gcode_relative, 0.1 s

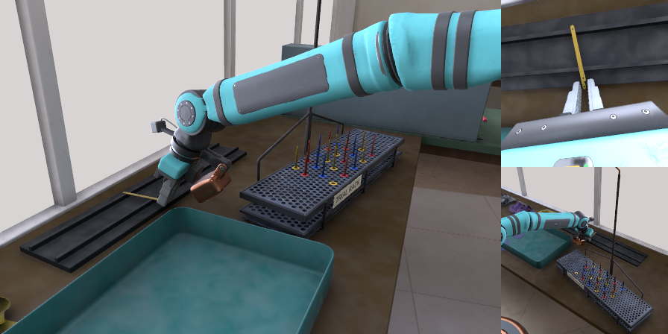R 863 187 31, 38 19 -91, 44 -90 0, 14. Base. Camera 189 600 438, 65 -65 -39, -70 -72 2

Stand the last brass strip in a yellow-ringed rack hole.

G91 G1 X-0.2 Y0.1 Z0.4 A0.1 B-0.2 C0.0 S10.6
